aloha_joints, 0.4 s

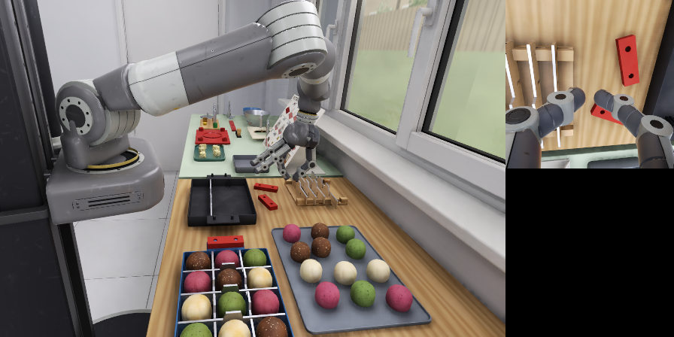R joints 39 67 74 98 -87 90 -140, 587 90 95, -14 3 -99, -95 27 14, 9, tips 0 -17 176, 30 123 159, 0 15 178, -30 125 157. Torso joints 680. Base. Camera 84 -659 462, 40 84 -37, 91 -42 5
[0.676, 1.166, 1.285, 1.710, -1.517, 1.565, -2.448, 0.06, 0.000, -0.017, 0.176, 0.030, 0.123, 0.159, 0.000, 0.015, 0.178, -0.030, 0.125, 0.157, 0.680, 0.000, 0.000, 0.000]

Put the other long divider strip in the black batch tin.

[0.536, 1.219, 1.198, 1.355, -1.528, 1.651, -2.689, 0.06, 0.000, -0.018, 0.176, 0.030, 0.126, 0.156, 0.000, 0.016, 0.178, -0.030, 0.125, 0.157, 0.681, 0.000, 0.000, 0.000]
